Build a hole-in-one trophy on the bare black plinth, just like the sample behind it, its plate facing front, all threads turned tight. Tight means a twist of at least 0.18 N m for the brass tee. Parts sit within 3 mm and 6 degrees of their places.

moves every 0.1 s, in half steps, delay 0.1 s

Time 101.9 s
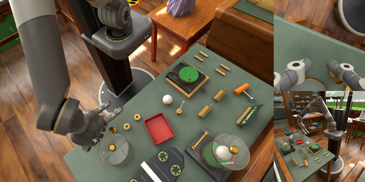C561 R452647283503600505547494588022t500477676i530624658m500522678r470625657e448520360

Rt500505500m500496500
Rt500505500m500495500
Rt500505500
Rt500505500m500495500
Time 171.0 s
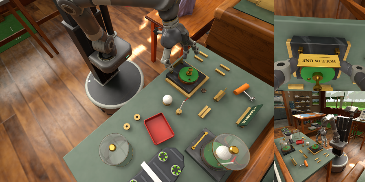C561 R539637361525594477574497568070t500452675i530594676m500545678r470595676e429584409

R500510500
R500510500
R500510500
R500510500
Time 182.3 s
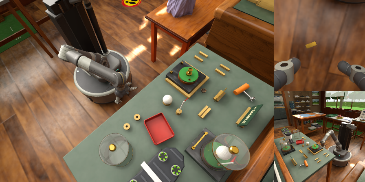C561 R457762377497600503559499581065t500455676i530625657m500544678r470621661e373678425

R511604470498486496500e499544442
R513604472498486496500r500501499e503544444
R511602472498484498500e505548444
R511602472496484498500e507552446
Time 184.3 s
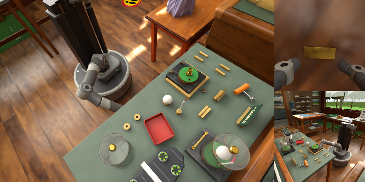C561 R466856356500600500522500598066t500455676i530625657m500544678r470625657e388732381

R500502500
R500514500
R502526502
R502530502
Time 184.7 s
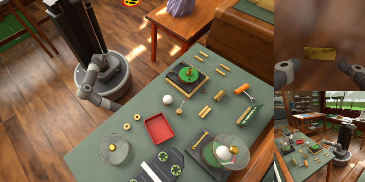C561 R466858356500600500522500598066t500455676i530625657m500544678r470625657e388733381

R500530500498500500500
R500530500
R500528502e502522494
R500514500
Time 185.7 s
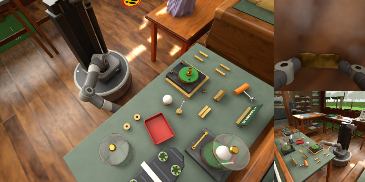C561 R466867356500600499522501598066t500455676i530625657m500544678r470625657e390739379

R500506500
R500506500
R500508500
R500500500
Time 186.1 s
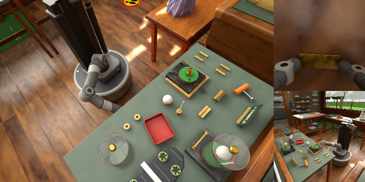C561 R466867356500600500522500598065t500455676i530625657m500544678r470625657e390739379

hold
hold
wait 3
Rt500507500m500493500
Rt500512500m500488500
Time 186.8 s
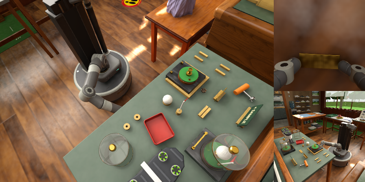C561 R466867356500600500522500598065t500455676i530625657m500544678r470625657e390739379

hold
Rt500512500m500488500
Rm500488500
Rt500501499m500497499
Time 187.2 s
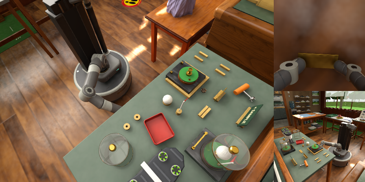C561 R466867356500600500522500598049t500464676i530625657m500536678r470625657e390739379

Rt500505498i500497503m500491497r500497502
Rt500509497i500493506m500486496r500493506
R500504500t500511497m500484496r500493506
Ri500492506r500492506
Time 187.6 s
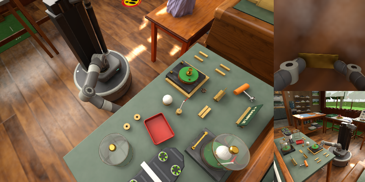C561 R466867356500600500522500598049t500464676i530620661m500536678r470620661e390739379

Ri500492506r500492506
Ri500492506r500492506
Ri500492505r500492505
Ri500492505r500492505
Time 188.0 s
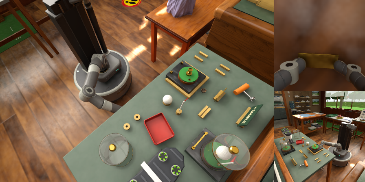C561 R466867356500600500522500598049t500464676i530611668m500536678r470610668e390739379

Ri500492505r500492505
Ri500492505r500492505
Ri500492505r500492504
Ri500494503r500495502
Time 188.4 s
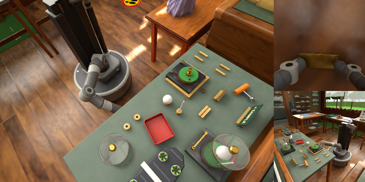C561 R466867356500600500522500598049t500464676i530603673m500536678r470602673e390739379

hold
R500498500r500497501
R500494500i500498501r500496501
R500490500
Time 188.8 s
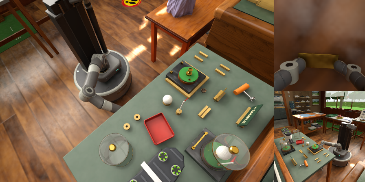C561 R466867356500600500522500598049t500464676i530598675m500536678r470597675e390739379

R500486500
R500484500
R498482500
R498482500
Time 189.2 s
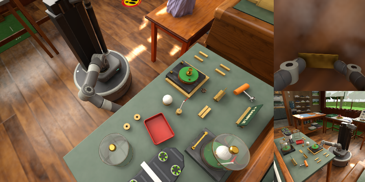C561 R466863356500600499522501598049t500464676i530596676m500536678r470594676e389736380

R500484500
R500488500
hold
hold
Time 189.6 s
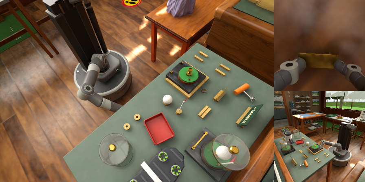C561 R466860356500600499522501598049t500464676i530596676m500536678r470594676e389734381

hold
R500498500
R500494500
R500486500e498490500
R500480500e500482498
R500474500e502474498
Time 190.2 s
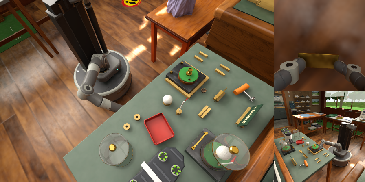C561 R466858356500600499522501598049t500464676i530596676m500536678r470594676e389731381

R500468500e502468500
R500460500e500464500
R500454500e500458500
R500448500e500452502
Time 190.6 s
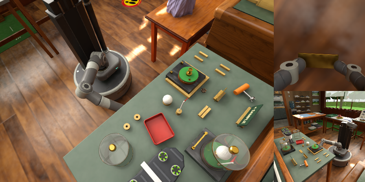C561 R466852356500600499522501598049t500464676i530596676m500536678r470594676e388725381

R500456500e502458502
R500466500e502466500
R500466500e502468498
R502458500e500462500
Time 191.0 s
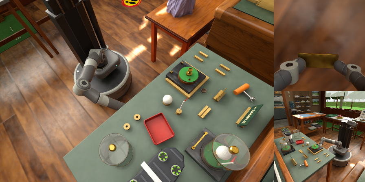C561 R466841356500600499522501598049t500464676i530596676m500536678r470594676e388714381

R500464500e502464500
R500468500e502468498
R500460500e500462500
R500460500e500462500
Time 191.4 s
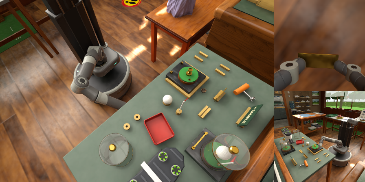C561 R466833356500600499522501598049t500464676i530596676m500536678r470594676e388705381

R500460500e500462500
R500462500e502462500
R500464500e502464500
R500466500e500466500
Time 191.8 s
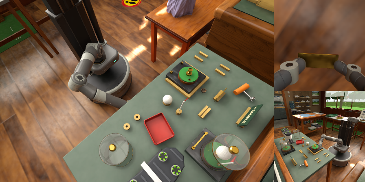C561 R466825356500600499522501598049t500464676i530596676m500536678r470594676e388699381

R500466500e500468498
R500462500e500462498
R500456500e502456500
R500456500e502458500
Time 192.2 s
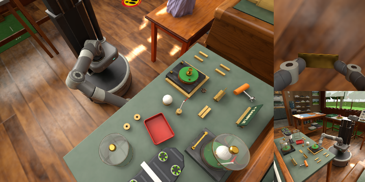C561 R466817356500600499522501598049t500464676i530596676m500536678r470594676e388691381

R500458500e500460500
R500460500e500460500
R500458500e500460500
R500460500e500462500
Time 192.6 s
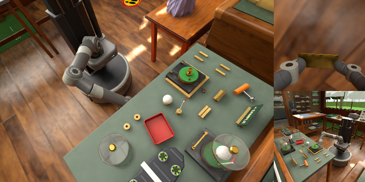C561 R466807356500600499522501598049t500464676i530596676m500536678r470594676e388681381

R500462500e502462500
R500466500e502464500
R500466500e500466500
R500466500e500466500
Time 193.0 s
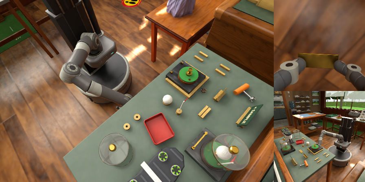C561 R466798356500600499522501598049t500464676i530596676m500536678r470594676e388671381

R500462500e500464500
R500462500e500462500
R500462500e500464500
R500464500e500466500
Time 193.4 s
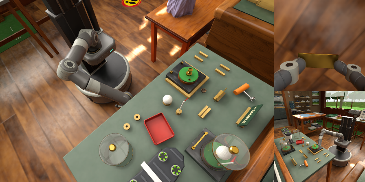C561 R466791356500600499522501598049t500464676i530596676m500536678r470594676e388665381

R500466500e500466500
R500466500e502466500
R500466500e500466500
R500466500e500466498
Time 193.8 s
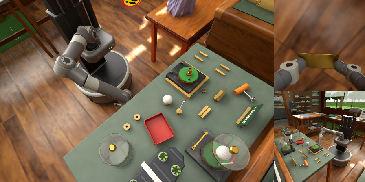C561 R466783356500600499522501598049t500464676i530596676m500536678r470594676e388657381

R500466500e502464498
R500468500e502466498
R500472500e502472498
R500478500e500478500
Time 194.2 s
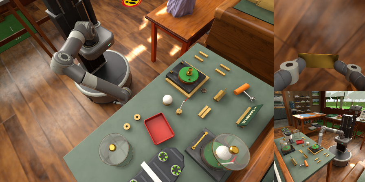C561 R466775356500600499522501598049t500464676i530596676m500536678r470594676e389648380

R500486500e500486500
hold
hold
hold
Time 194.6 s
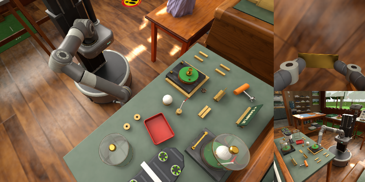C561 R466773356500600499522501598049t500464676i530596676m500536678r470594676e389646380

hold
R498476504
R496452510
R498430514e484454516
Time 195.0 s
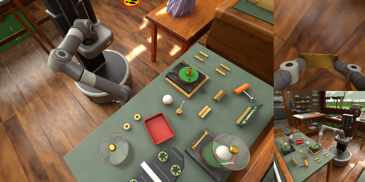C561 R465767357500600499522501598049t500464676i530596676m500536678r470594676e387642382

R502418518e484448520
R506408520e487442524
R509406522e491442526
R511406524502500498500e489444528
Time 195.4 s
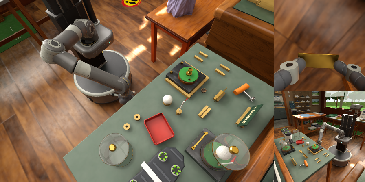C561 R466750361501600499522501598049t500464676i530596676m500536678r470594676e385633385

R513406524500500496500e481448530
R515406524500500490500
R515406526500498484500
R515408524498496480500
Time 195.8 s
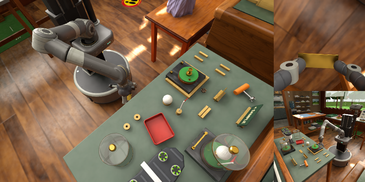C561 R469729366507600498521500598049t500464676i530596676m500536678r470594676e380621392

R519408524499496478500e447476533
R519408526501498478500e445484531
R519408526501498478500e449486531
R521410524499496478500e451490529
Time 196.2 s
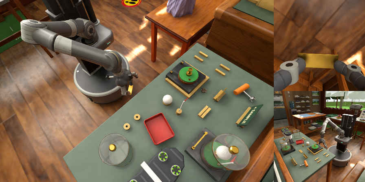C561 R474708372523597497519498598049t500464676i530596676m500536678r470594676e368614400

R521410524499496478500e455496525
R521410524499496478500
R521410524499498478500
R523410525499498476500
